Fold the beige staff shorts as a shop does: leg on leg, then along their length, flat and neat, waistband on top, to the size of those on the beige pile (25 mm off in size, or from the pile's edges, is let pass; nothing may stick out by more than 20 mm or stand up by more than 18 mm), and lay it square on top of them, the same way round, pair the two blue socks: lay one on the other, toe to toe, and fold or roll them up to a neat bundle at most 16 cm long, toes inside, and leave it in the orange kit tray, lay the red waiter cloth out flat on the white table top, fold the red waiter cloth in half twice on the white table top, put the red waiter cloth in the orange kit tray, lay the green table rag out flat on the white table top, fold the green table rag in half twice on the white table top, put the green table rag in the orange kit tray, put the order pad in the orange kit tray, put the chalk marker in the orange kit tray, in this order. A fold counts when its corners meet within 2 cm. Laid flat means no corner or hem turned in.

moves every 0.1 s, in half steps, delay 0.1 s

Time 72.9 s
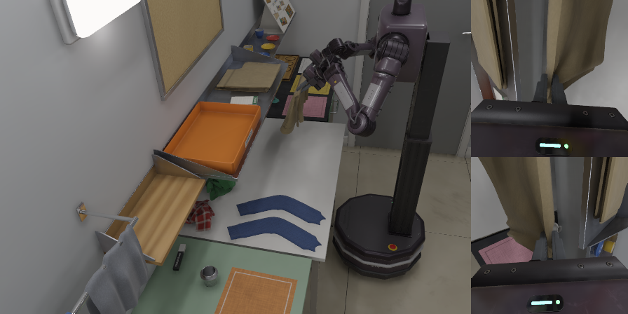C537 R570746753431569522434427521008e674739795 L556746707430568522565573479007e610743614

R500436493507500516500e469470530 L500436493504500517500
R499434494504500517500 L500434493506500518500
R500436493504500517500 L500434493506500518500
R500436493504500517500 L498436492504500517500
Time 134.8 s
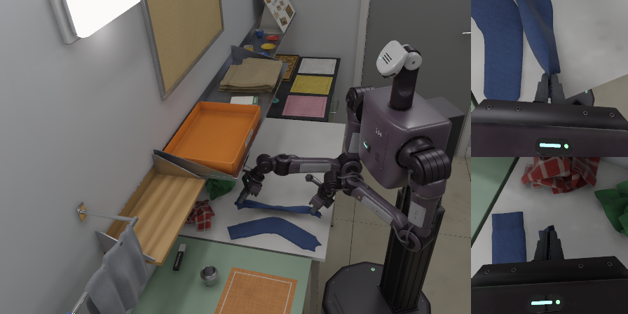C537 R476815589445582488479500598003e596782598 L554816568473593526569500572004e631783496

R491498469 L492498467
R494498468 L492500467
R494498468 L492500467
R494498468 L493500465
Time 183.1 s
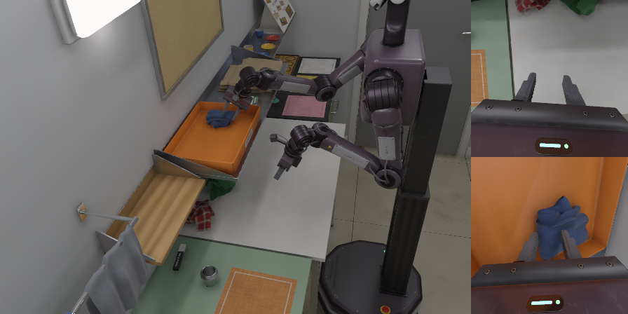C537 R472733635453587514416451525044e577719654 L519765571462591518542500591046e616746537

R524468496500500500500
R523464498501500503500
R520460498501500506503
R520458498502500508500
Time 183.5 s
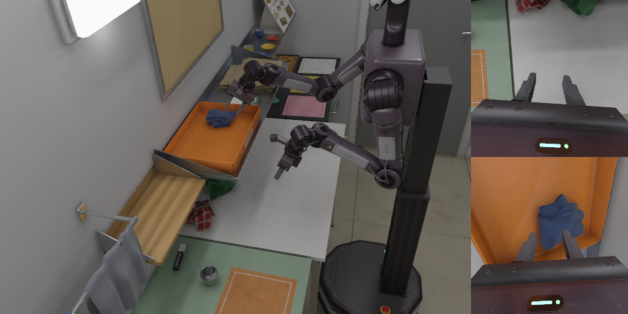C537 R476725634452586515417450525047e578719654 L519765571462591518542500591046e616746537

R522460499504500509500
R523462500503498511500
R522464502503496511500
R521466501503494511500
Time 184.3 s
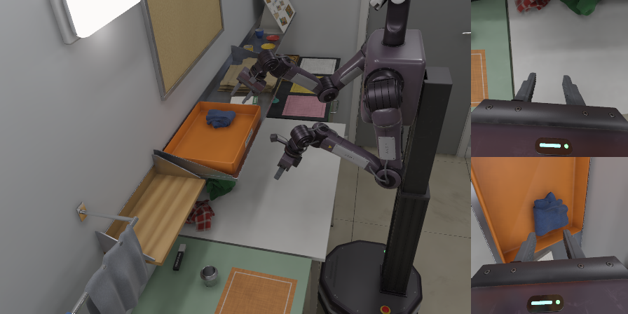C537 R483712634441579516424438520047e581722658 L519765571462591518542500591046e616746537

hold
R530496505501496506500 L499496502
R556494509501492510503 L493494503
R567494513500490512500 L493494503501498503500
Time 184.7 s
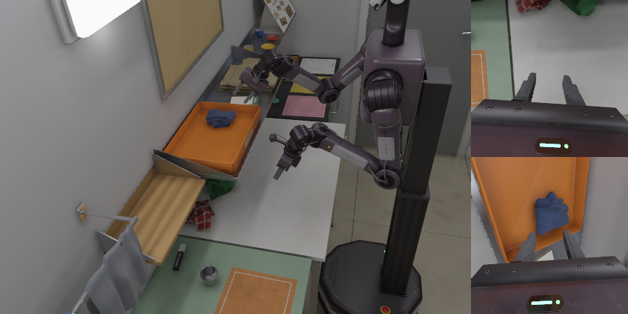C537 R487712634438577515425436518047e582724658 L518765571462591518542500591046e616746537

R563492513500490512500 L493494503
R539496505500494507500e529520518
R513500501e506502520
R500500500e497494517
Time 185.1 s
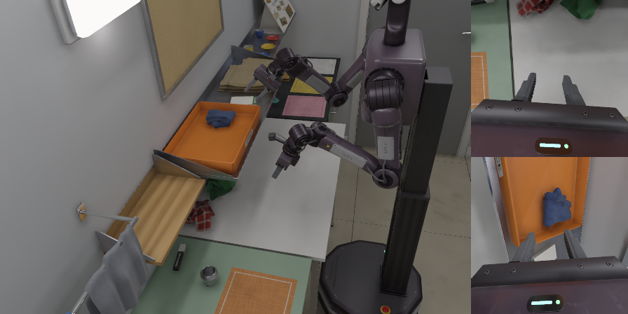C537 R497711636432573511429431514050e592732662 L517764571460590518541500591046e614746538

Re495494516
R515498502501498503500 L500498500
R542496507500494507500 L496496502
R559498511499492509500 L495494504501498503500
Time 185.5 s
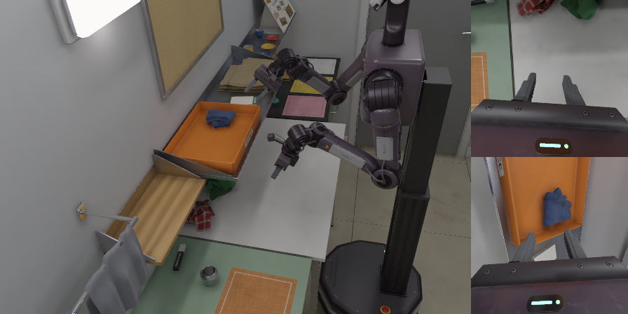C537 R498711636431572510429430513050e592731666 L515764571461590518541500591046e614746538

R562508517494494506500 L495492504
R558516520492496502500e560532497 L493492503
R554520519491496499500e561530493 L489494503500498500500
R551520520491498499500e564530483 L489494503501498503500
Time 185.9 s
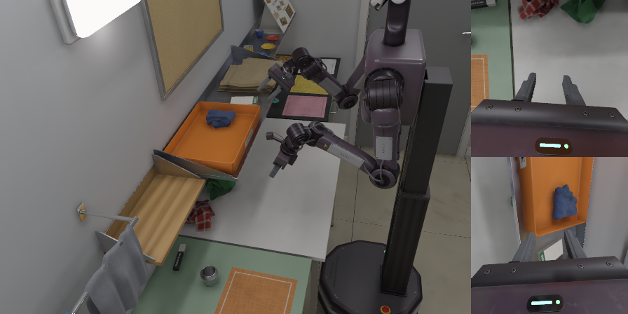C537 R511713639428569504432428513050e605739667 L514763572459590518540500592046e612746538

R552520518493498500500e568528474 L490494501501498503500
R549530519489500498500e568524467 L490492501501498503500
R538550521482506491500e563520455 L488492504501496503500
R528566522480510487500 L483490504502496504500
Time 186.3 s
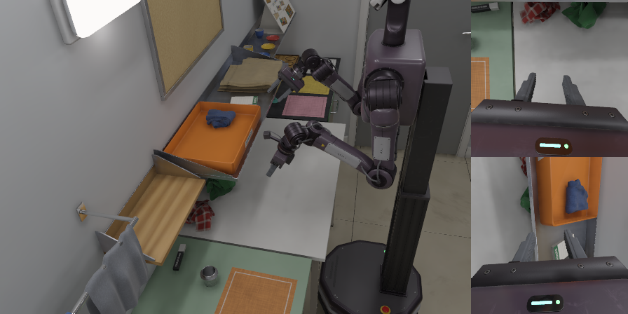C537 R522719644429571498430431519050e620745662 L511762572458589518539500592046e609747539

R522572521479510485500 L482490503502496504500
R518568520479512485500 L482492503502496504500
R511556516481516486500 L485494502501494503500
R504546512482518487500 L489494503501494503500
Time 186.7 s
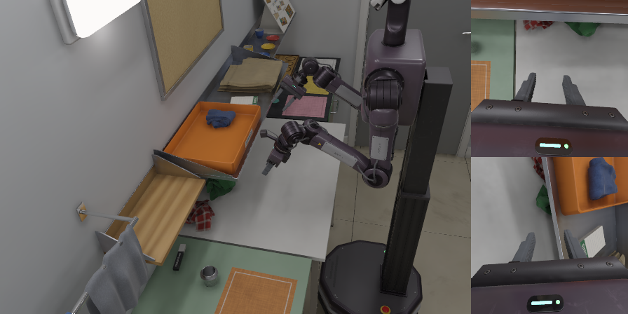C537 R526734648437577491426443536050e632747647 L506760573455588517535500594046e606747541

R502544513481518488500 L489494503501496503500
R504536509485514491500 L492494502501496503500
R504516505491508495500
hold
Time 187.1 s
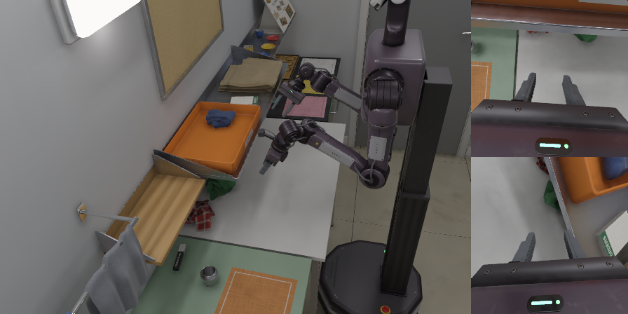C537 R526743651442581488427455551050e633746640 L504759573453587516532500595046e603747540

hold
hold
hold
R500498500 L503500502
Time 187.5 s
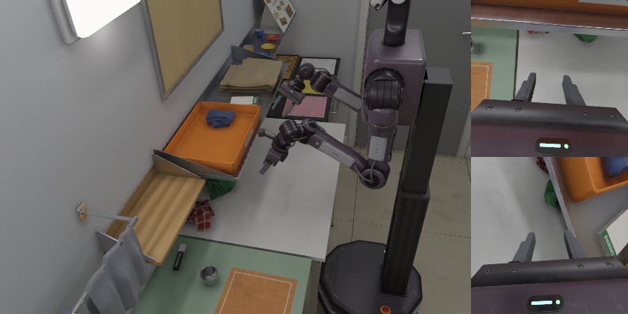C537 R526743651442581488427455551050e633746640 L504759573453587516532500595046e603747540

hold
hold
hold
R503500499 L503500499
R503508499e497510505 L502506501e497508505
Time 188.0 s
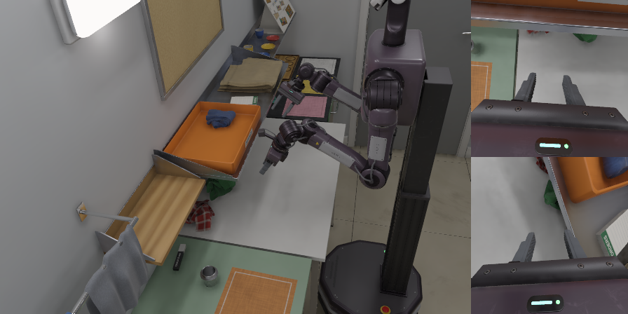C537 R526743651442581488427455551050e632746640 L504759574453587516532500595046e603747540

R502518501e497520505 L502516501e496520502
R502526501e494530501 L502526501e494530501
R503536499e497536501 L503536499e496538502
R503544499e499540497 L504544500e504540509
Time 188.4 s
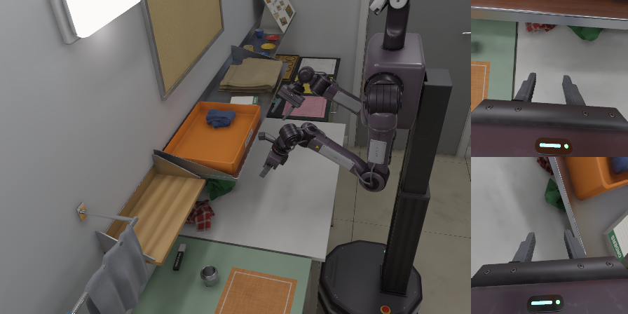C537 R526748651442581488427455551050e632750640 L504764574453587516532500595046e604751540

R503548499e503540492 L503548502e508542517
R503546499e501540494 L502546501e503540514
R502542501e498540499 L503540499e499540506
R502536501e497540501 L503534499e496540500
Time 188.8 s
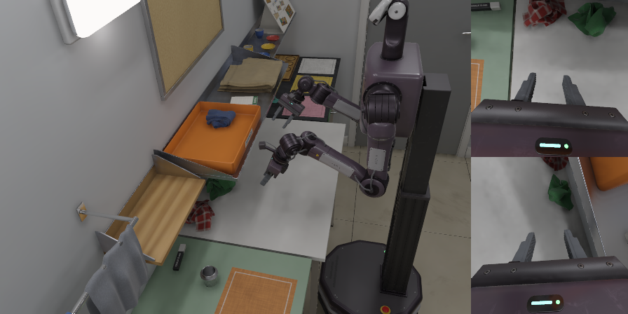C537 R526759651442581488427455551050e633758640 L504775574453587516532500595046e605760542

R503536499e497540501 L503536499e496540500
R503536499e497540501 L500536500e496540500
R503538499e498540499 L502538501e498540503
R502536501e496540500 L503536499e496540502
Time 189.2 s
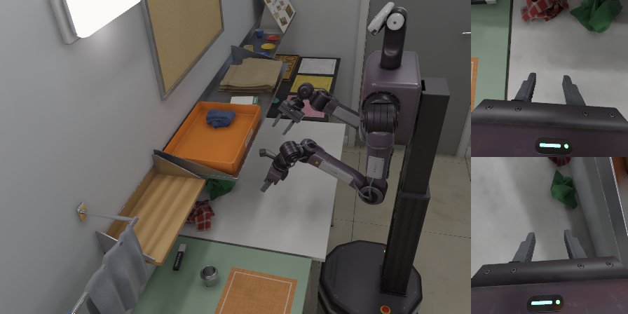C537 R526767651442581488427455551050e633767640 L504783574453587516532500595046e605768542

R502538501e497540498 L503538499e498540503
R502538501e498540499 L502538501e496540502
R503540499e498540499 L502540501e498540503
R503538499e497540501 L503536499e496540500
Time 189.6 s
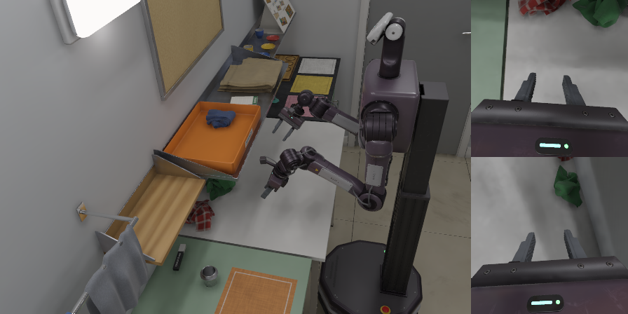C537 R526776651442581489427455551050e633776640 L504792574453587516532500595046e605777542

R503538499e497540501 L503536499e497540501
R502536501e497540501 L502536501e498540503
R502536501e498540499 L503538499e498540503
R503538499e498540499 L503540499e498540503
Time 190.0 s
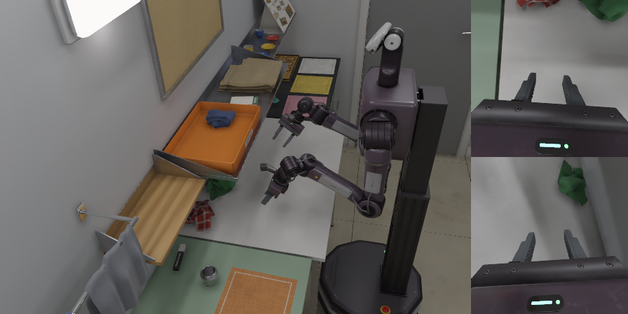C537 R526785651442581489427455551050e633785640 L504801574453587516532500595046e605786542

R503538499e498540499 L502538501e497540501
R502538501e498540499 L502536501e497540501
R502536501e497540501 L503536499e497540501
R503534499e496540502 L503534499e494540499
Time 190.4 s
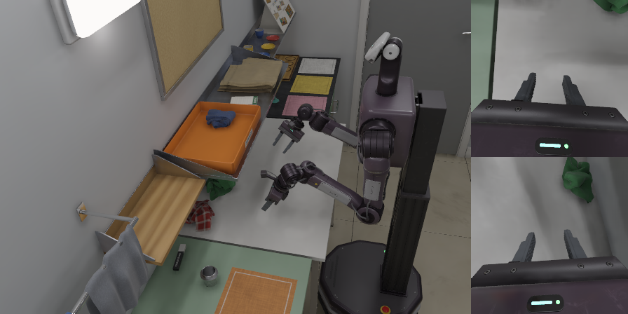C537 R526794651442581489427455551050e633794640 L504810574453587516532500595046e605795542

R503528499e492540505 L502528501e487540490
R502520501e492532505 L502518501e487532487
Re494516501 L503508499e493516496
L503502499e498504503
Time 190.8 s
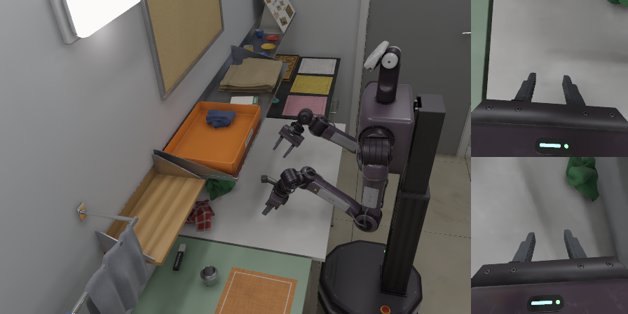C537 R526799651442581488427455551050e632802641 L504815574453587516532500595046e603803540

hold
hold
R503502499
L502500501500500500505
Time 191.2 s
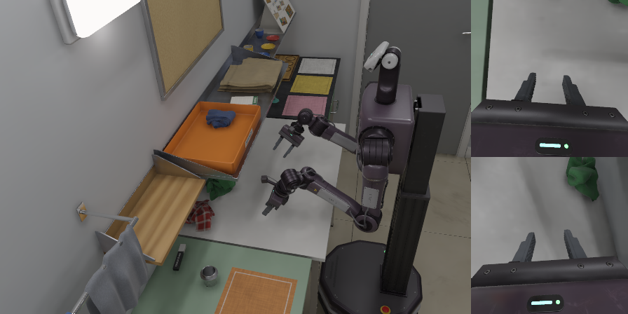C537 R526799651442581488427455551050e632802641 L504815574453587516532500595046e603803540

L483494501501500503500
L458486500501498506509
L445480501502496508500
L441480501504496509513
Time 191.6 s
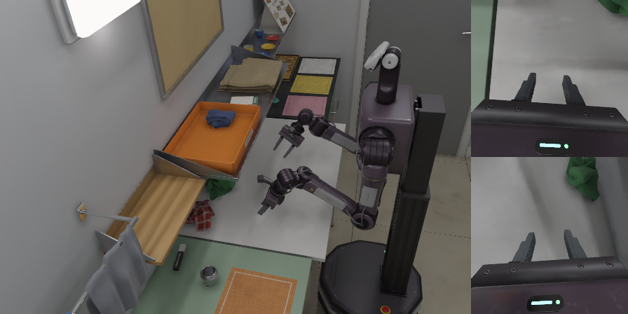C537 R526799651442581488427455551050e632802641 L498814574450585516531500595050e600803543

L438482497504496509500
L437484496503496511500
L454488495500496507500
L482494498e491498504
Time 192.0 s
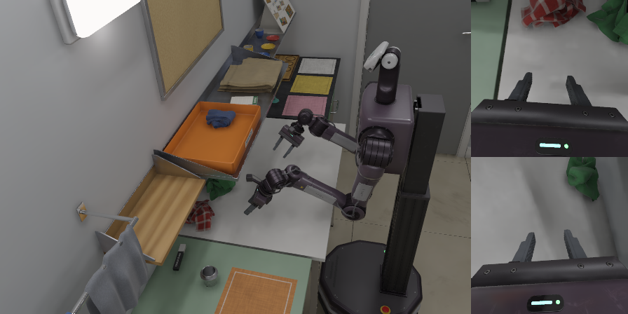C537 R526799651442581488427455551050e632802641 L484810573444581517528500596059e593802556

Le507502493
Le511504493
L488496500501498503503
L457492497503496507500e477494521
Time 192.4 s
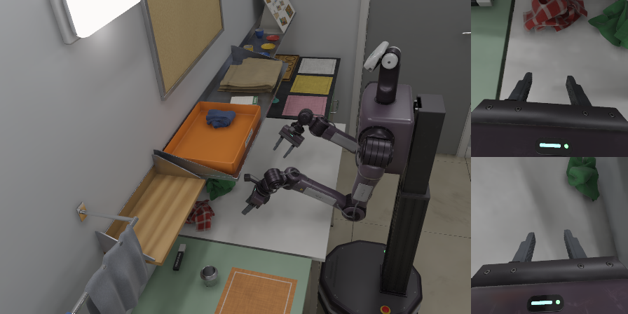C537 R526799651442581488427455551050e633802641 L483810573444581516528500596059e593802555

L435486495504496509507e461488532
L430486495502496508500e453484534
L433488494502496508500e453480530
L441494496501496506500e457482523
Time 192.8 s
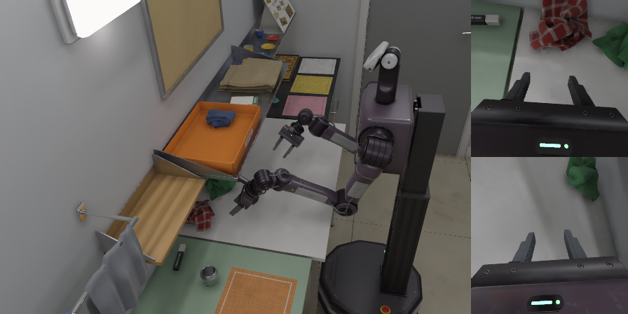C537 R526799651442581488427455551050e632802641 L468808572439578516525500597066e586800560

L446498497501496506500
L447500498
L448502496500498504500
L447502495500496504503
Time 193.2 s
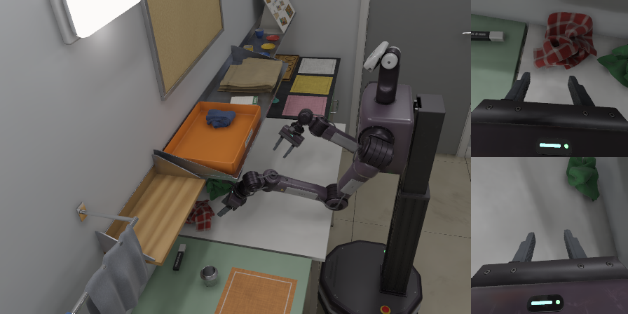C537 R526799651442581488427455551050e633802641 L456808572436576515523500597066e577795564

L457500497
L480498497
L498498499
hold
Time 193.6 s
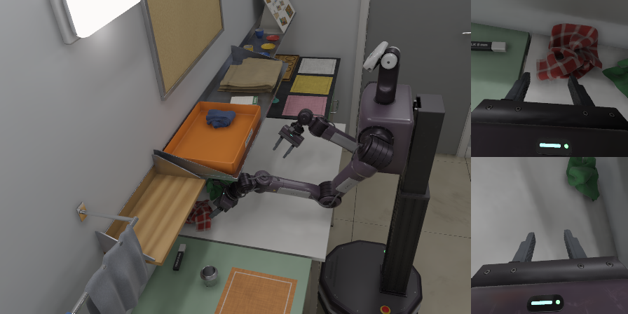C537 R526799651442581488427455551050e633802641 L448808571435575514521500598067e570792565

hold
hold
hold
L482510498499508497492
L464520497498516496485
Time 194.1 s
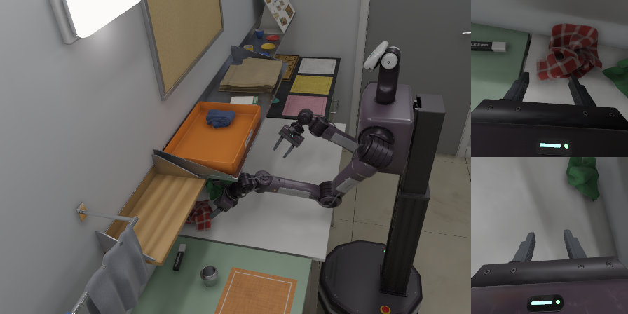C537 R526799651442581488427455551050e633802641 L448808571435575514521500598069e570792565

L458522495499520494500
L460522496499520494477
L460520496499520494500
L463520496498520496496
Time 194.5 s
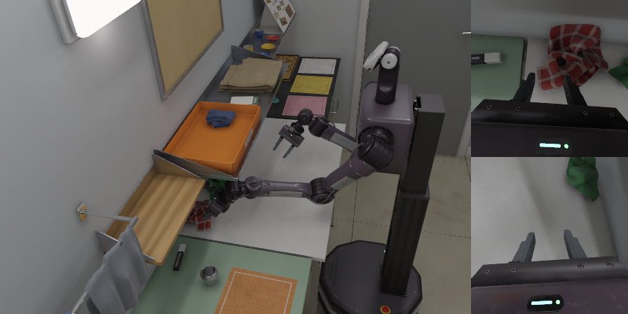C537 R526799651442581488427455551050e633802641 L439814570440577522534500594046e561786566

L468524499498518496500
L476530501498516496497
L480530502498514496500
L482528503499514497500
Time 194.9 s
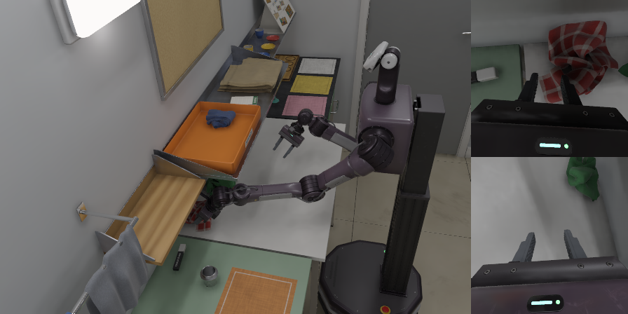C537 R526799651442581488427455551050e633802641 L431820570447580528547500588039e551779562

L490516501
L500502500500502500500
L504496500
hold
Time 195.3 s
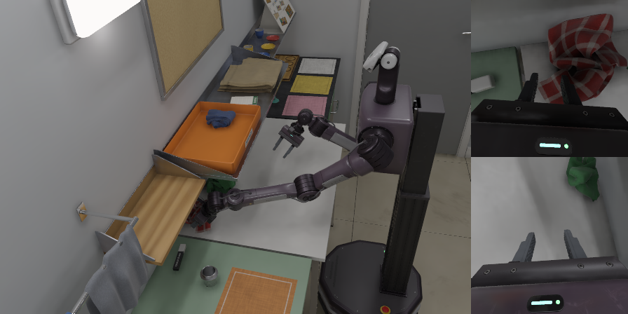C537 R526799650442581489427455551050e633802641 L428824570450581531553500585039e546775559

hold
hold
L499514497
L497530493
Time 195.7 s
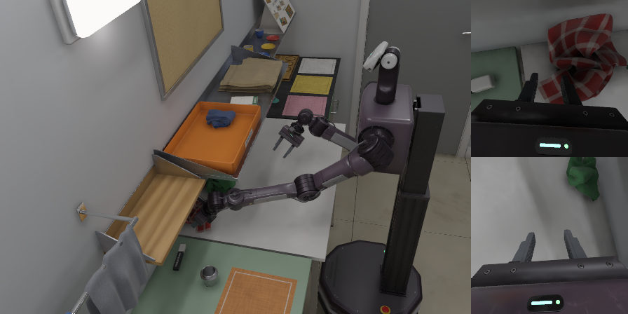C537 R526799651442581488427455551050e633802641 L428824570450581531553500585039e546775559

L499532494
L501524498
L503516502
L504510500
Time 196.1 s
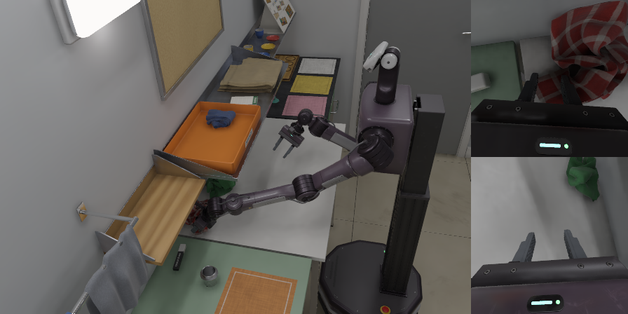C537 R526799650442581488427455551050e633802641 L427831569450581531553500585039e545773557

L506510501
hold
hold
hold
L502510497503500495508
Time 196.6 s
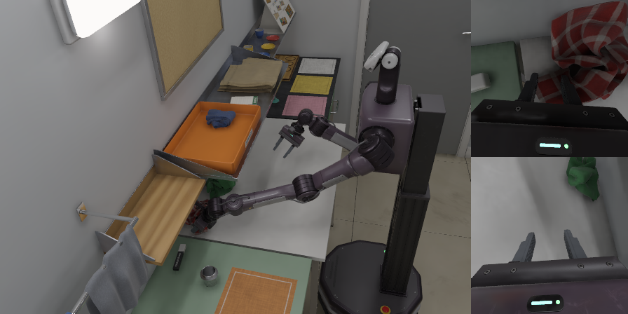C537 R526799651442581488427455551050e633802640 L427831569450580532553500585039e544773556

L501508494507500493500
hold
L506506499501500498500
hold
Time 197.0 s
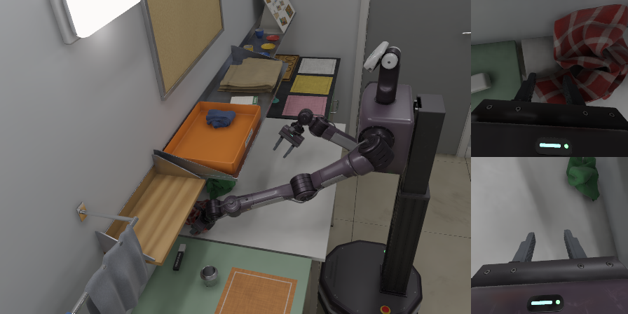C537 R526799651442581488427455551050e633802641 L426831569452580535553495585046e542770555

hold
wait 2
L506508501499500497494
hold
hold
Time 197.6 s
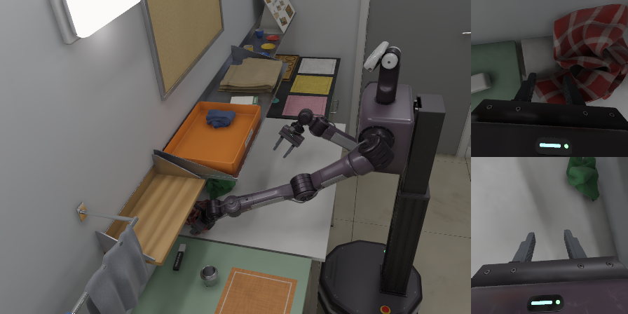C537 R526799651442581488427455551050e633802641 L426831569452581534553495585046e542770555

hold
hold
hold
L506506501501500498495
hold
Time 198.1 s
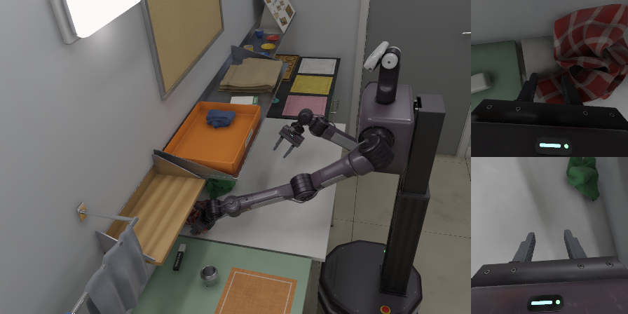C537 R526799651442581488427455551050e633802641 L426831569452581535553495585036e542770555

hold
hold
L506506501498500499494
hold
hold
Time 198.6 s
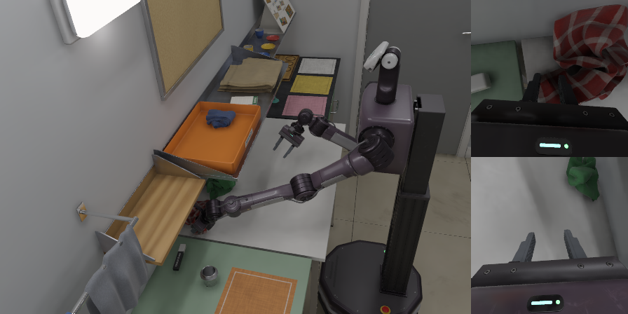C537 R526799651442581488427455551050e633802641 L426831569452580535553495585030e542770555

L506506501501500498500
L506506501501500498495
hold
hold
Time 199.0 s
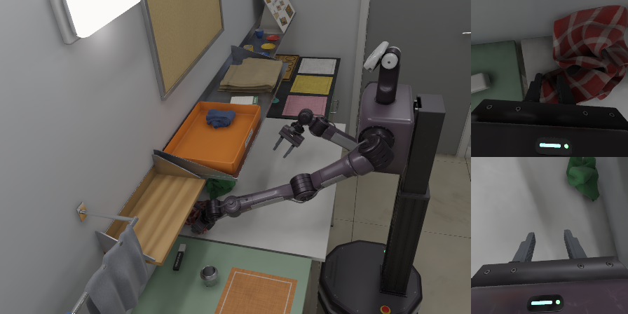C537 R526799651442581488427455551050e633802641 L426831569452580535553495585025e542770555

hold
L506506499498500499494
hold
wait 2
L506506499498500499494
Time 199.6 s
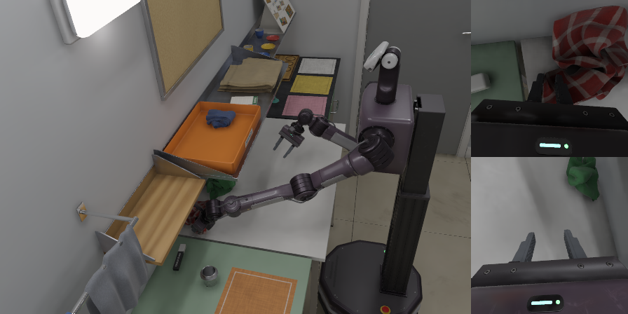C537 R526799651442581488427455551050e633802641 L426831569452580535553495585019e542770555

hold
hold
hold
L506508499500500500493
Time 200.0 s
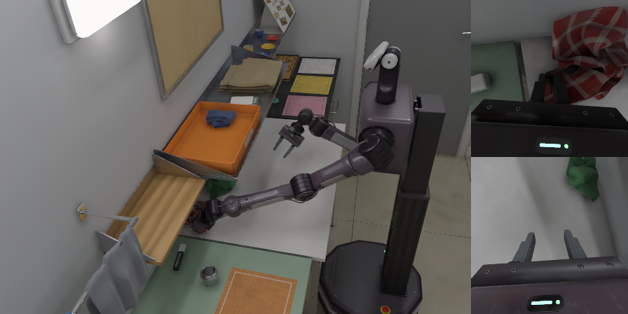C537 R526799651442581488427455551050e633802641 L426831569452580535553495585013e542770555

L506508499500500500493
L506506499499500497495
hold
hold
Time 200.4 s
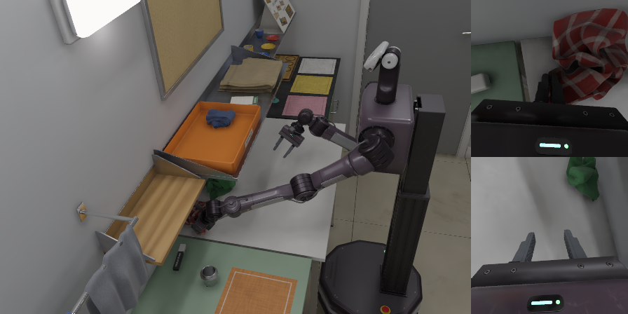C537 R526799651442581488427455551050e633802641 L426831569452580536553494584003e542770554

hold
L507506500
hold
hold
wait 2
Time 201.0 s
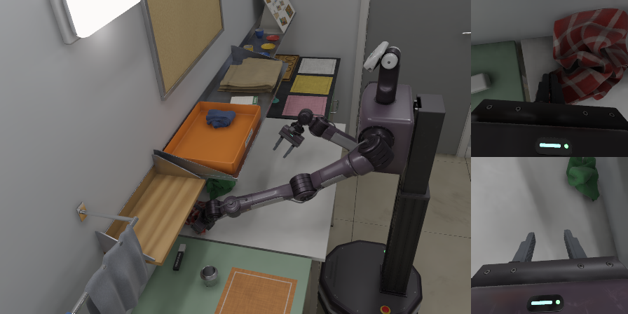C537 R526799651442581488427455551050e633802641 L426831569452580535553495584002e542770554

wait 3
L507496500
L510484499
L514470500
L518458502
L520460503501500503500
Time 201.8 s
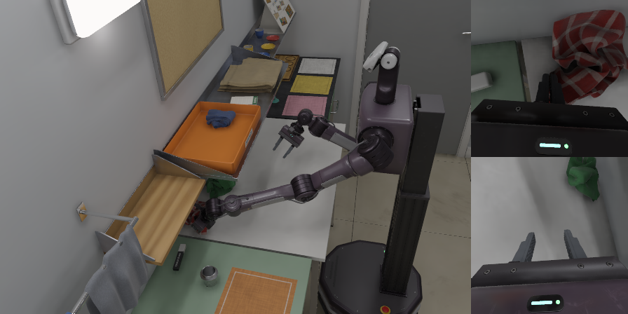C537 R526799650442581488427455551050e633802641 L428828568453581535553494585002e544772556

L520468503500500504500
L521476501500500504500
L518478502501500506500
L512484500
